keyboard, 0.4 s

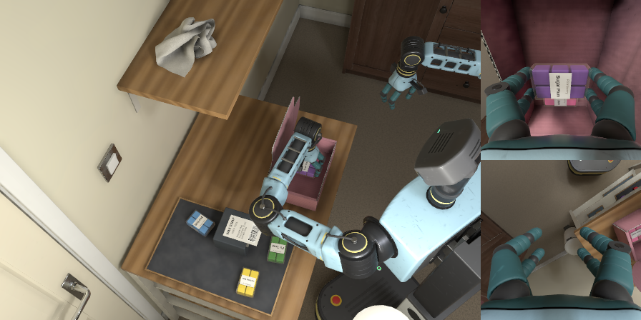R 435 1304 986, 0 100 0, -83 0 -56, 54, tips 19 -35 131, 19 35 131, -19 35 131, -19 -35 131. L 125 1448 816, 0 100 -1, -94 1 35, 78, tips 19 47 131, 19 -48 131, -19 -48 131, -19 47 131. Base. Camera 1517, -6 86 50, 100 7 0

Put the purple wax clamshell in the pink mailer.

L> f26 z2 thumb 0 16 0 index 0 -25 1 middle 0 -24 0 ring 0 24 0
